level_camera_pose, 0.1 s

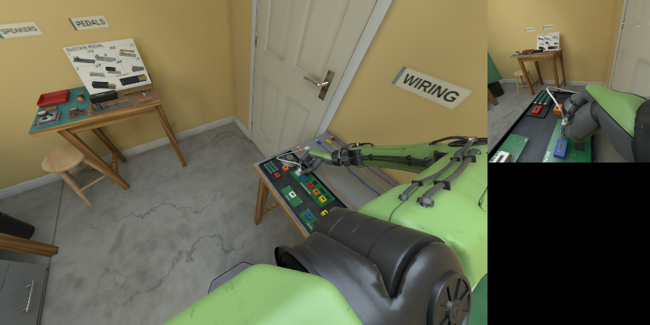R 258 590 428, -56 79 -26, -43 -1 90, 2, tips 16 36 124, 17 60 126, 7 45 63, -10 43 55. Base. Head -29 52. Camera 629, 0 78 62, 100 0 0
R565647357444579474457499590002t500500500i500500500m500500500r500500500 B500500500 E500500

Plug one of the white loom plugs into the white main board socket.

R565649356444579474458499591000t503525490i503474488
